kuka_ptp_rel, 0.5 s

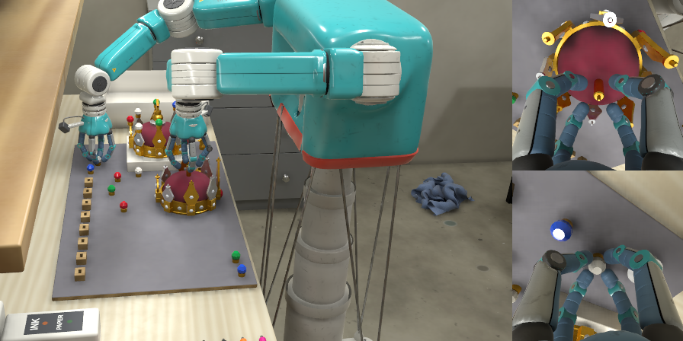R joints 74 41 -98 60 -80 60 -43, 555 -283 32, -1 1 -100, -26 -97 -1, 17, tips 0 -16 123, 18 0 123, 0 15 123, -16 0 123. L joints 91 9 -93 90 -93 70 -74, 338 -65 113, 0 0 -100, -99 -12 -1, 35, tips 0 25 123, 23 0 123, 0 -23 123, -24 0 122. Torso joints 471. Base. Camera 485 1355 819, -19 -87 -45, -98 19 5

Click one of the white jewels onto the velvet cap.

R: PTP_REL {A1 0.78, A2 0.92, A3 -0.11, A4 2.05, A5 -0.23, A6 0.27, A7 1.28}
R: GRIP(3.8)
R: SET_thumb({thumb_x 0.0, thumb_y 5.6, thumb_z -3.5})
R: SET_index({index_x -10.6, index_y 0.0, index_z -4.5})
R: SET_middle({middle_x 0.0, middle_y -10.1, middle_z -5.2})
R: SET_ring({ring_x 10.9, ring_y 0.0, ring_z -5.2})
L: PTP_REL {A1 0.28, A2 15.46, A3 -0.64, A4 20.96, A5 -2.67, A6 -0.28, A7 11.30}
L: GRIP(38.9)
L: SET_ring({ring_x 1.0, ring_y 0.0, ring_z 0.6})
